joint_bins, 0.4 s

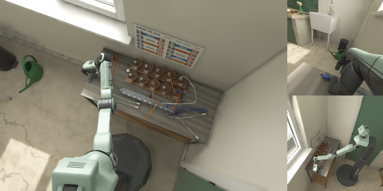R joints -28 47 40 42 -87 -58, 558 435 41, -37 -1 -93, -2 100 0, 12, tips 22 34 128, 23 79 131, 8 52 89, -13 48 80. Torso joints 594. Base. Camera 231 -148 1519, 22 10 -97, 38 -92 0

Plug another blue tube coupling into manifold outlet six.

126 114 138 128 132 127 27 128 128 128 128 128 128 128 128 128 128 128 128 128 128 128 128
